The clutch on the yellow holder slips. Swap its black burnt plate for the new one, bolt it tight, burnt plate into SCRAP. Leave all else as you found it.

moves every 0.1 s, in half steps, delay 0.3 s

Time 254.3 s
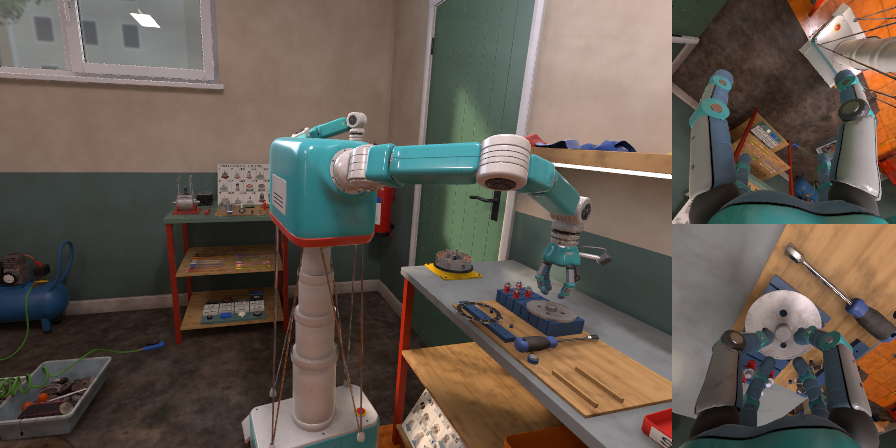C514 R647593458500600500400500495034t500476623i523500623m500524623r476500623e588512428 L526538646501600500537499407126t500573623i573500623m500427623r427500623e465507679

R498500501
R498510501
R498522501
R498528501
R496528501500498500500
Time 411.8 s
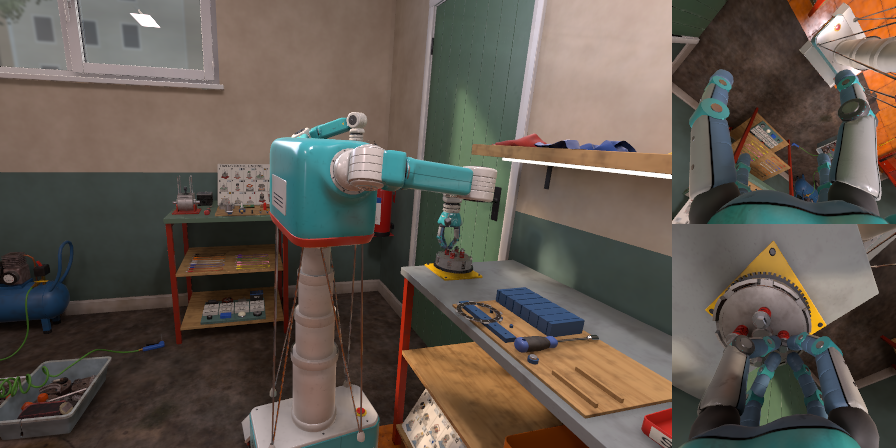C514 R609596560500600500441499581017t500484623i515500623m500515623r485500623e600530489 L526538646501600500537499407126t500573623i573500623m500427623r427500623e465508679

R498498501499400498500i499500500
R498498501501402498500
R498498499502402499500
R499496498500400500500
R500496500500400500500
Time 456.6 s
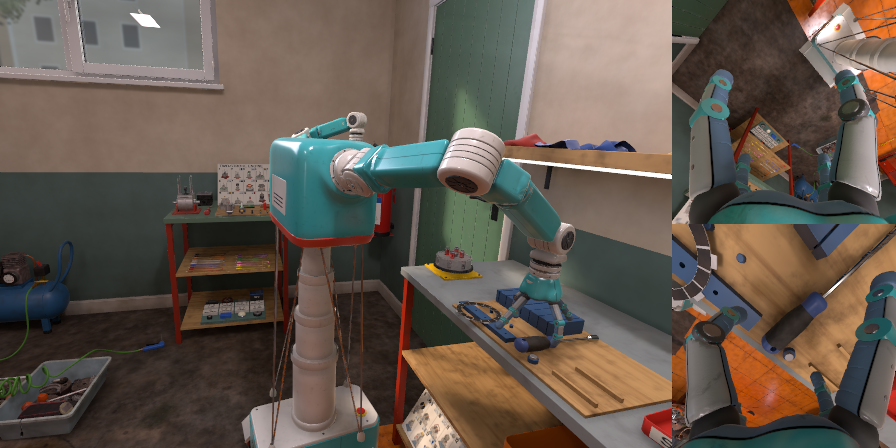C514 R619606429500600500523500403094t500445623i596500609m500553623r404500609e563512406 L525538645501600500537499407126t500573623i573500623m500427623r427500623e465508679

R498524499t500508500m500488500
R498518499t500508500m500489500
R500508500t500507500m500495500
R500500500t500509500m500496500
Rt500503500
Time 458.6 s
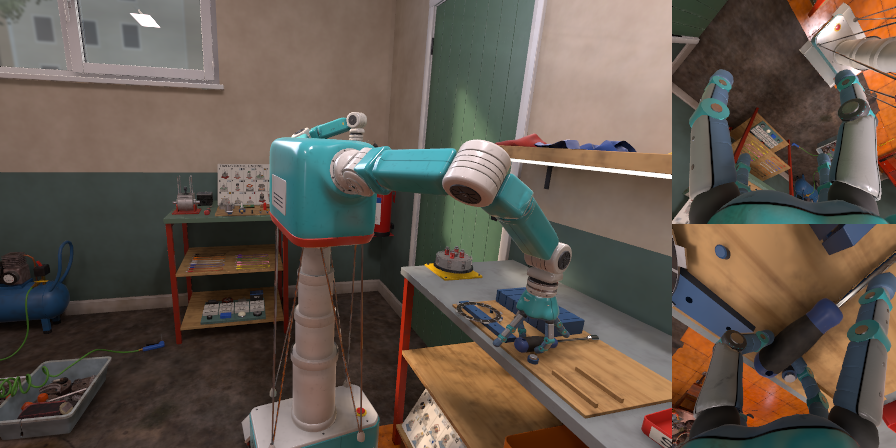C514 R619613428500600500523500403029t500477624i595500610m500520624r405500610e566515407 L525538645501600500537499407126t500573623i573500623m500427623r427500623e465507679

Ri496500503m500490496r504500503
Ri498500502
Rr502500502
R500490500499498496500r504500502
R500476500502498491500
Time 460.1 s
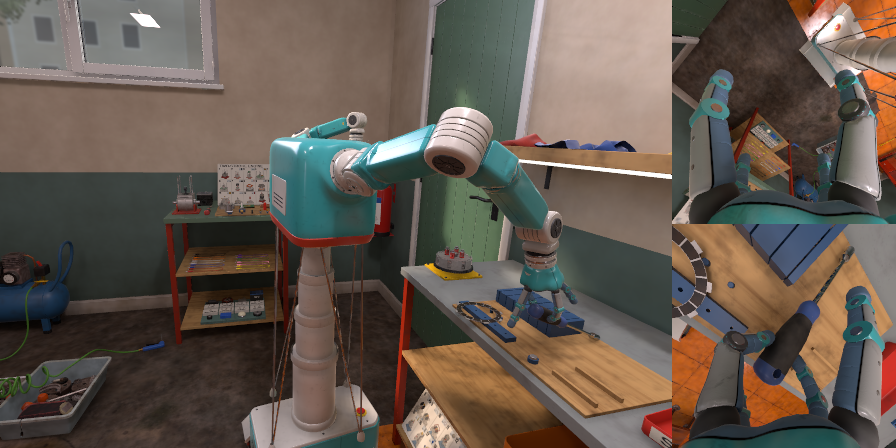C514 R626591430531595507524500403028t500477623i581500619m500519624r414500617e555501403 L525538645501600500537499407126t500573623i573500623m500427623r427500623e465508679

R534458511506500477500
R536462508506500477500
R535466507505500480500
R531472506504500484500
R521482507503500489500
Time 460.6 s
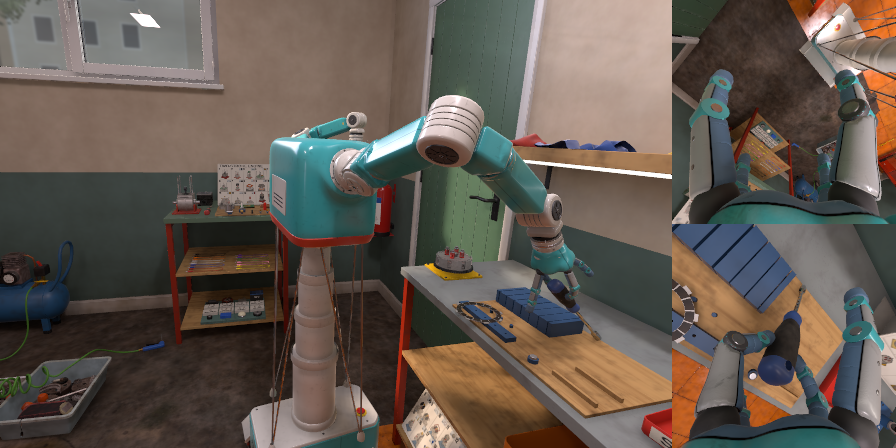C514 R635581433549587512524500403028t500478623i580500620m500519624r414500617e551498403 L525538645501600500537499407126t500573623i573500623m500427623r427500623e465508679

R509490504
hold
hold
hold
Rt500516493i501500499m500479489r498500498
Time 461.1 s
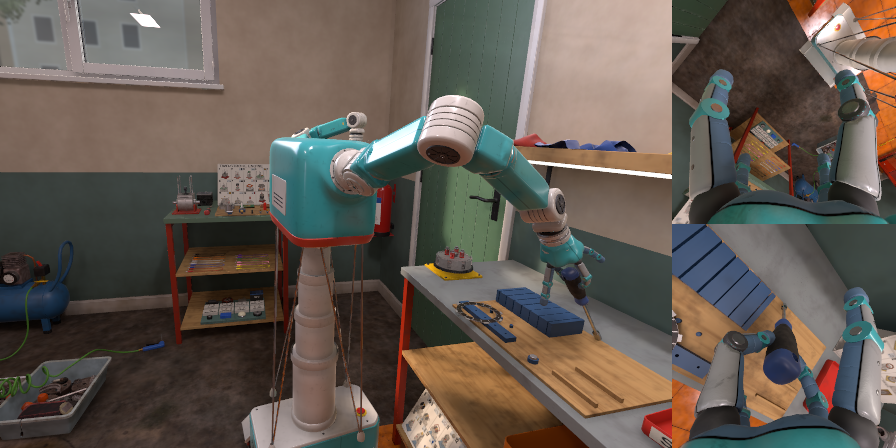C514 R640577434556582514524500403027t500478623i580500620m500519624r414500617e552498403 L525538645501600500537499407126t500573623i573500623m500427623r427500623e465507679

Rt500527484i502500499m500465475
Rt500534476i499500500m500457461r499500499
Ri497500501m500456460r499500499
Rt500532477i496500502r499500499
Ri497500502
R498494499r498500499
R500484500498496501500
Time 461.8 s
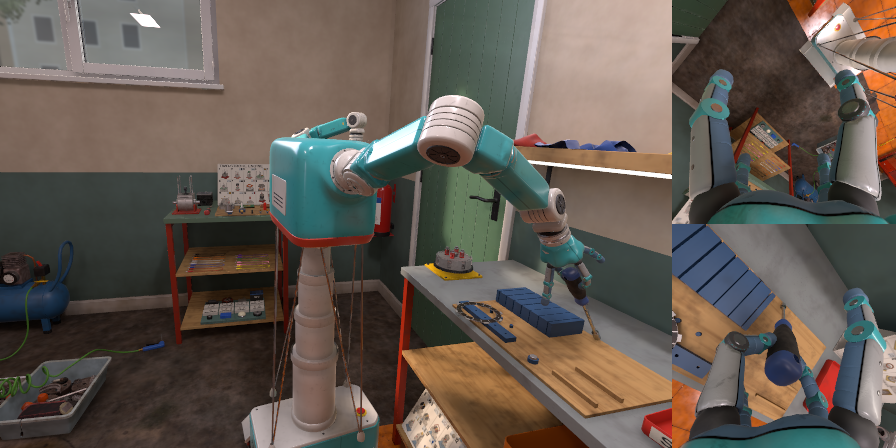C514 R640577434556582514524500403025t500480622i578500620m500519623r417500619e552498403 L525538645501600500537499407126t500573623i573500623m500427623r427500623e465507679

R502472501494492500500
R502460508492488500500
R498454515488484501500
R495450524484478502500
R492446536482472503500
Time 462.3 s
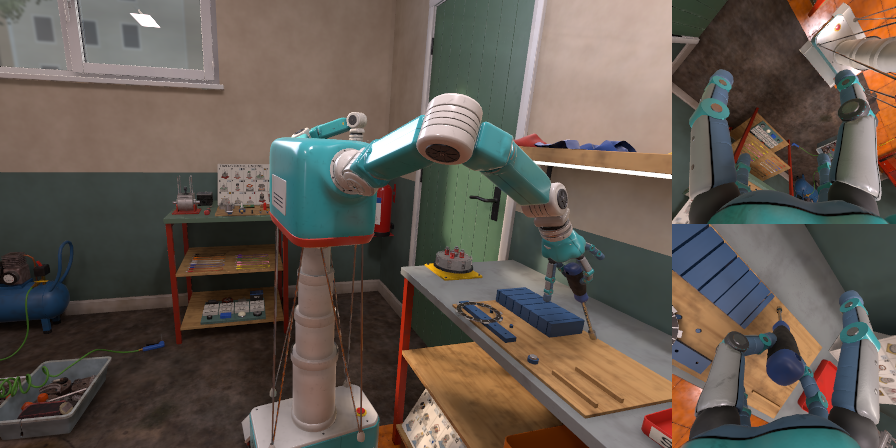C514 R640570435554583513531495405025t500480622i577500622m500519623r416500618e551496403 L526538645501600500537499407126t500573623i573500623m500427623r427500623e465507679

R487446549480468504500
R484448559476462505500
R480452566475458507500
R479456571475456507500
R480460574477454507500
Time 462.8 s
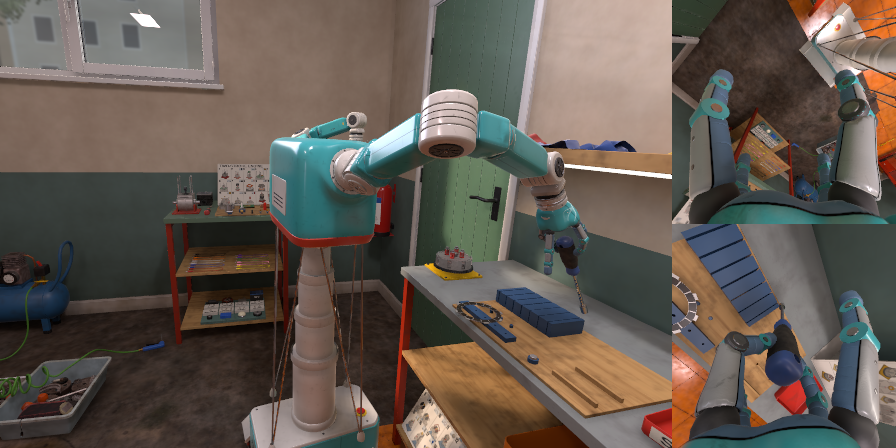C514 R637558446548587512555481418025t500480622i576500622m500519623r416500618e552495404 L525538645501600500537499407126t500573623i573500623m500427623r427500623e465507679

R478464575477454507500
R475472578479456506500
R473478579483458505500e554516530
R471482579485462506500e553512533
R469486580485464506500
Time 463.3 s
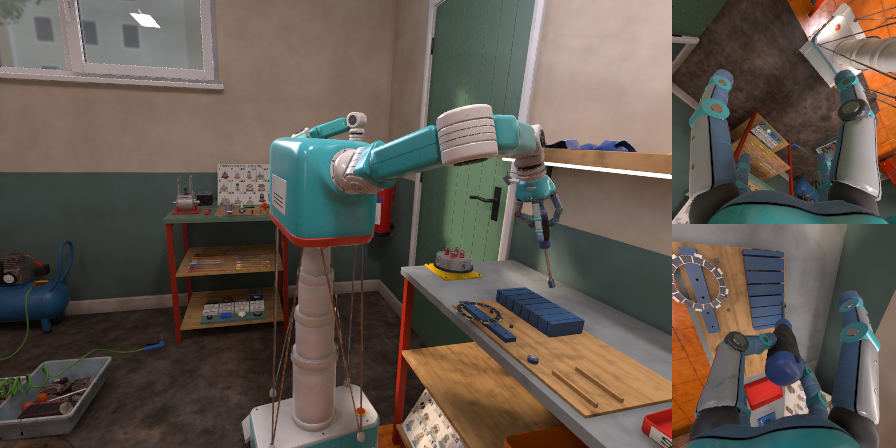C514 R631549466537593510584471455025t500480622i576500622m500519623r415500618e563501408 L526538645501600500537499407126t500573623i573500623m500427623r427500623e465507679

R469490580485464506500
R469490582487464506500
R467492582487462506500
R467492582490462507500
R467492580490464507500
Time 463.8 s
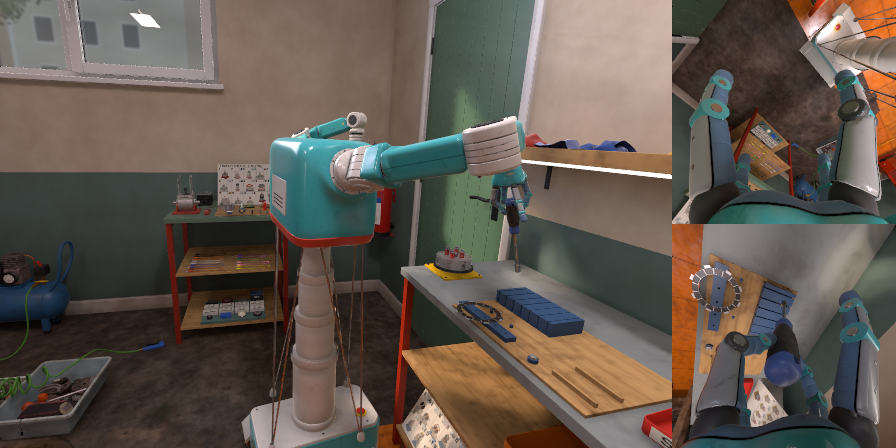C514 R623546489528596508596473492025t500480622i576500622m500519623r415500618e579505420 L526538645501600500537500407126t500573623i573500623m500427623r427500623e465508679

R467494580490464507500
R467494582491464507500
R467492582491464507500e537496577
R467492580491462507500
R469494580491462507500
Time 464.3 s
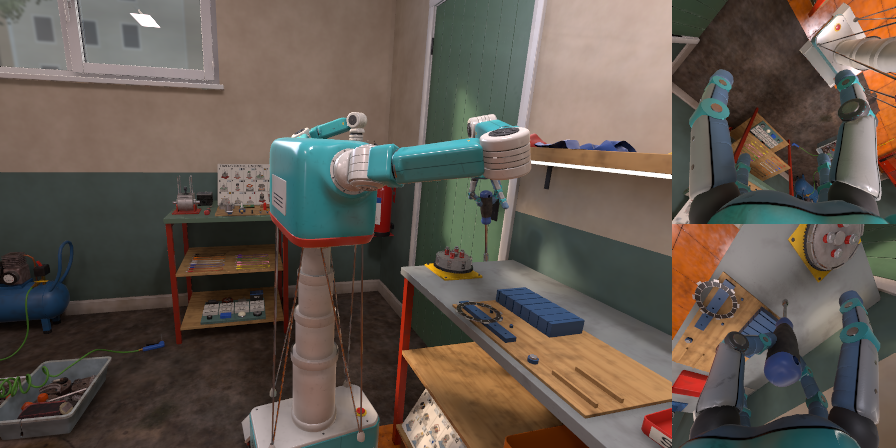C514 R614545511519598506594480529025t500480622i576500622m500519623r415500618e593507439 L526538646501600500537500407126t500573623i573500623m500427623r427500623e465508679

R469496580494462508500
R468496578494462508500
R471498573496464507500
R474498568496466507500
R477500559496468507500
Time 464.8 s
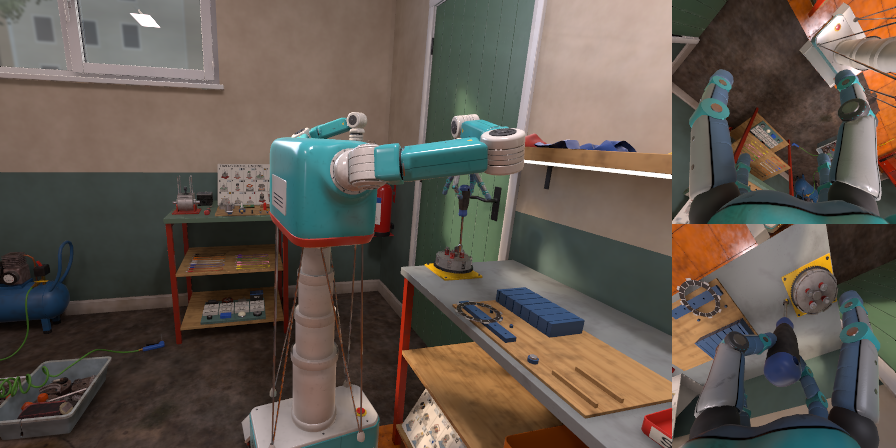C514 R606544534509599503578491562025t500480622i576500622m500519623r415500618e601507462 L526538646501600500537500407126t500573623i573500623m500427623r427500623e465508679

R479500552497470505500t500531478i499500500m500456459
R484500544499474504500
R487500535499480504500
R491498519499488502500
hold
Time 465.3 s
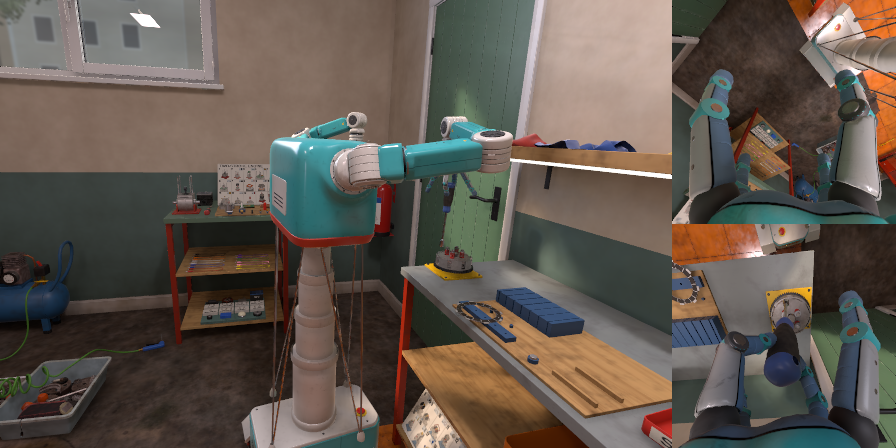C514 R601545550502600502557497582025t500480622i575500622m500519623r415500618e601508479 L526538646501600500537499407126t500573623i573500623m500427623r427500623e465508679

hold
R499498498
hold
hold
R510496497499500498500
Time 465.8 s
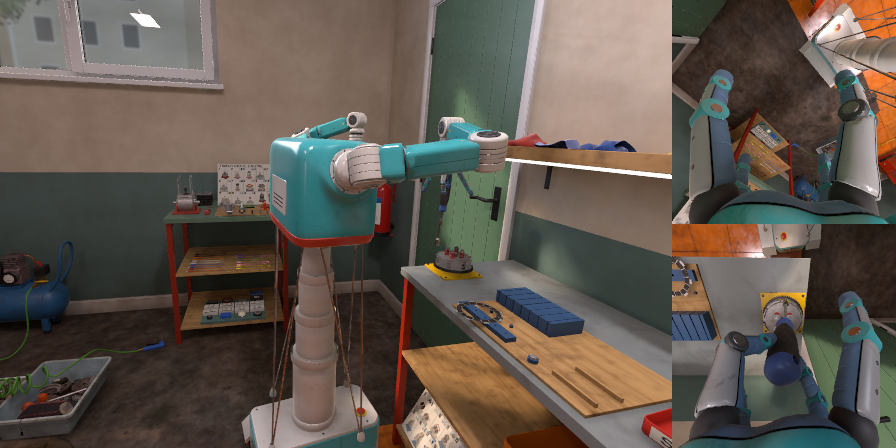C514 R600545552501600501552498585025t500480622i575500622m500519623r415500618e601508482 L526538645501600500537499407126t500573623i573500623m500427623r427500623e465508679

R523498493499500496500
R531498493498500494500
R536500494498500494500
R532500495498500494500
R526504495497500497500
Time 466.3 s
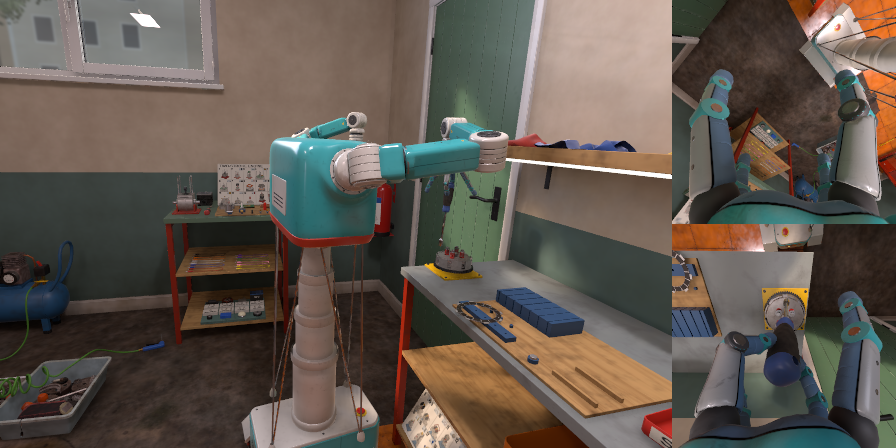C514 R604546552504600500552498585025t500480622i575500622m500519623r415500618e601508481 L526538646501600500537499407126t500573623i573500623m500427623r427500623e465508679

R515506496
R506506498499500498500
hold
R498498499
hold
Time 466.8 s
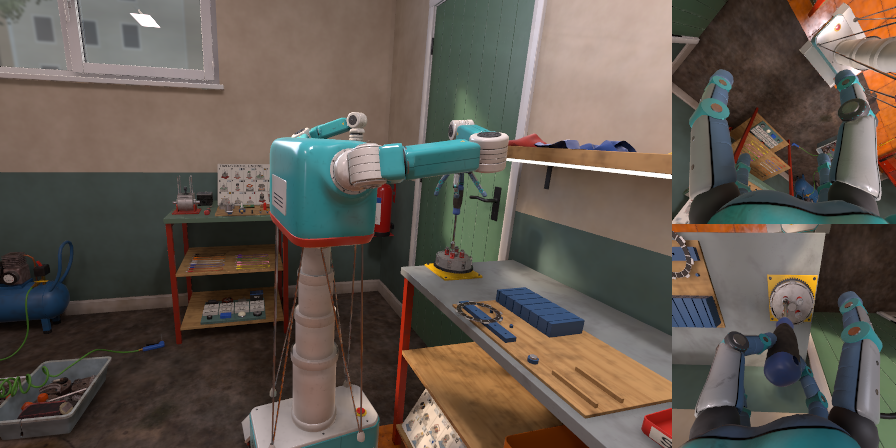C514 R611548551506600499552498585025t500480622i575500622m500519623r415500618e601509481 L526538646501600500537499407126t500573623i573500623m500427623r427500623e465508679

hold
R499500498
R501504498
R499506498
R498506501
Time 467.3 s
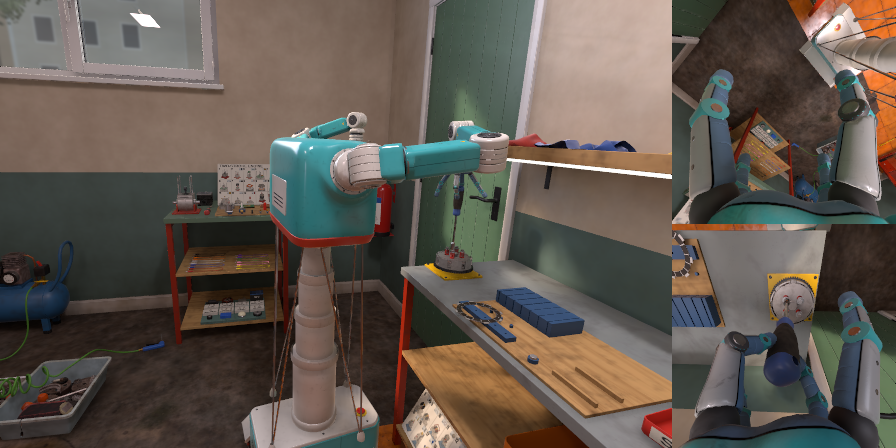C514 R611549550507600499552498585025t500480622i575500622m500519623r415500618e601509481 L526538646501600500537499407126t500573623i573500623m500427623r427500623e465508679

R498506501
R498504499
hold
R499502498
Rt500530479m500456458
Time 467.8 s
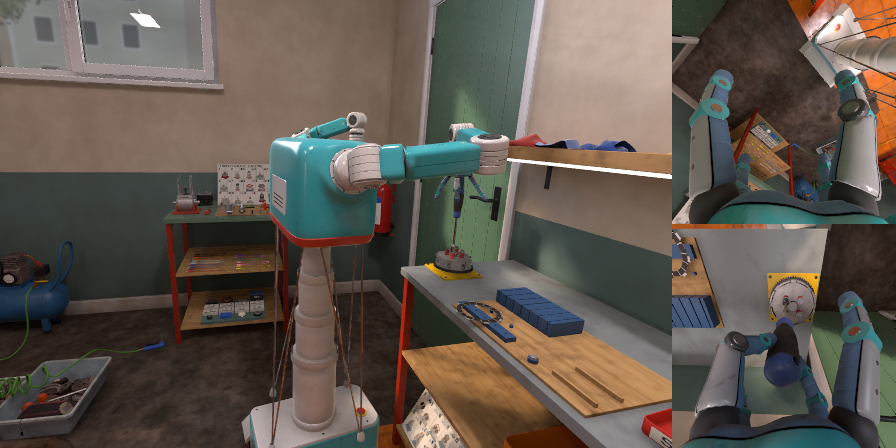C514 R611550550507600499552498585025t500480622i575500622m500519623r415500618e601510481 L525538646501600500537499407126t500573623i573500623m500427623r427500623e465508679

hold
R500502500500504500500
R498502501500526500500
R498502501500548500500
R498502501500560500500
R500502500500562500500e498486507
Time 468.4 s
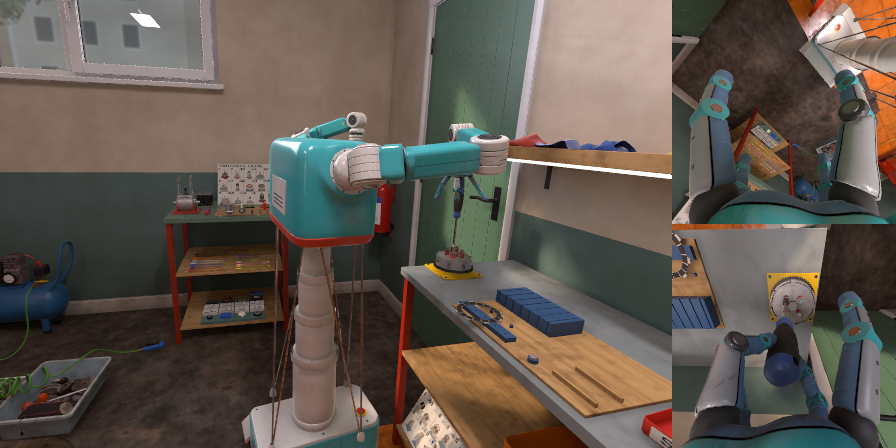C514 R611550550507600498563497578025t500480622i575500622m500518623r415500618e601510481 L525538645501600500537499407126t500573623i573500623m500427623r427500623e465508679

R500502500500562500500e496476501
R499502498500560500500
R499502498500540500500
hold
hold
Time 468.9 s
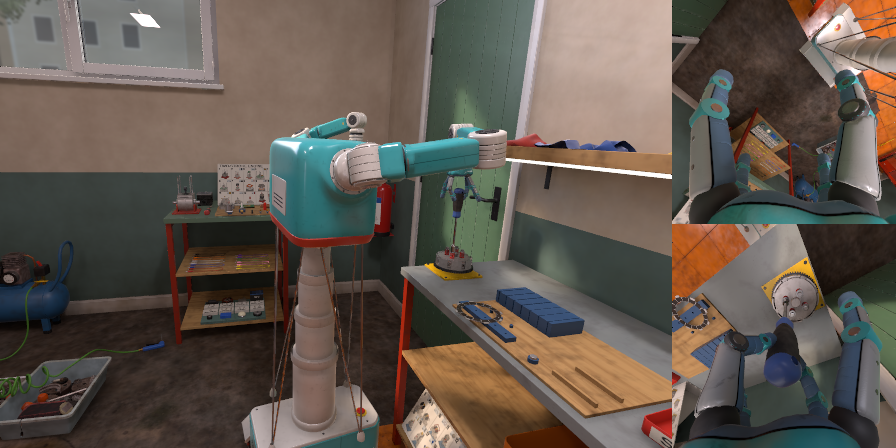C514 R611550550505600495592497538024t500480622i575500622m500518623r415500618e601506482 L525538646501600500537499407126t500573623i573500623m500427623r427500623e465508679

R500504500500530500500
R500504500500552500500
R500504500500540500500
hold
hold
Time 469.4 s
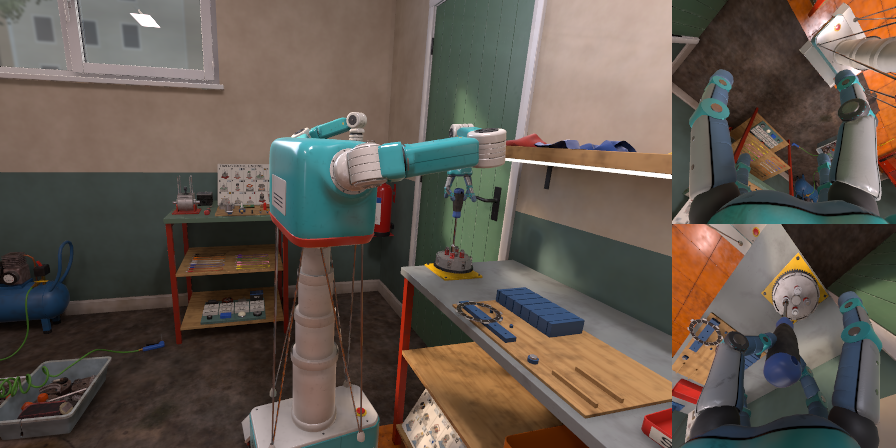C514 R611550550504600494599497516024t500480622i575500622m500518623r415500618e601506483 L525538645501600500537499407126t500573623i573500623m500427623r427500623e465508679

R499504498500480500500
R499502498500460500500
R499496498500472500500
R500490500
R500490500
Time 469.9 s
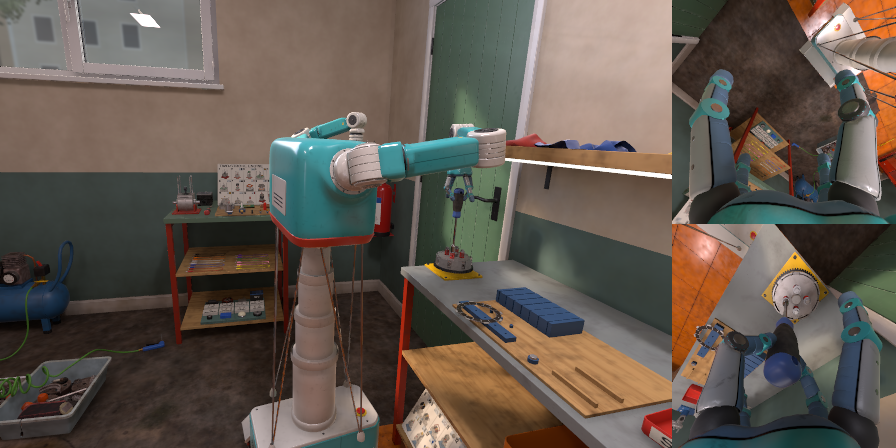C514 R611550550504600494596497526025t500480622i575500622m500518623r415500618e601506482 L525538646501600500537499407126t500573623i573500623m500427623r427500623e465508679

hold
hold
R498488499500498500500
R494482502500492500500
R488480503499478498500
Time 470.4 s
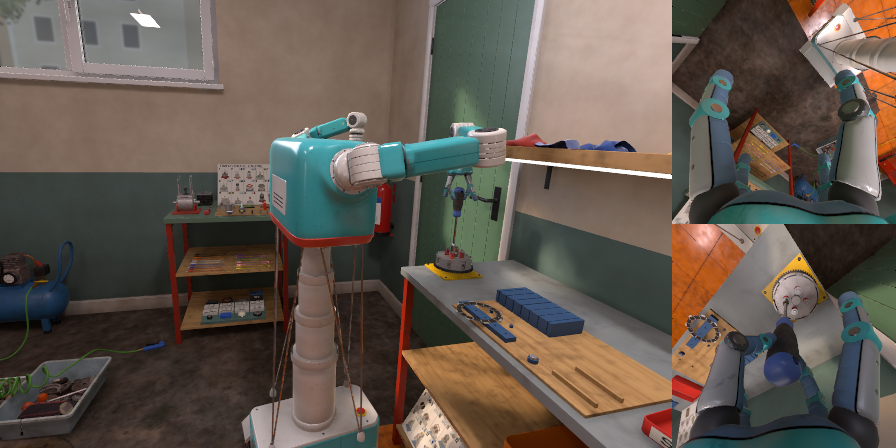C514 R611549550504600495595498530025t500480622i575500622m500518623r415500618e601506482 L526538646501600500537499407126t500573623i573500623m500427623r427500623e465508679

R480482504499460498500
R473484506500444500500
R469488507500434500500
R467492507500432500500
R471496506500438500500
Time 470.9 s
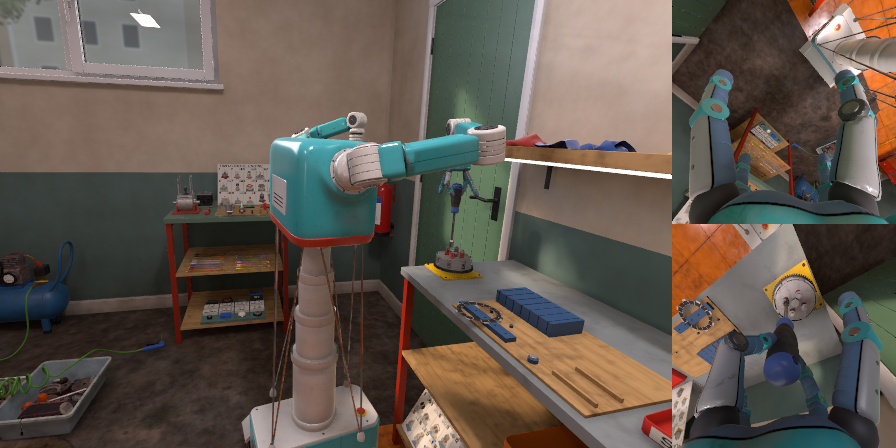C514 R607545551506600496583497556025t500480622i575500622m500518623r415500618e600504483 L526538646501600500537499407126t500573623i573500623m500427623r427500623e465508679

R482498503500464500500
hold
hold
R512496505498500501500
R525496514
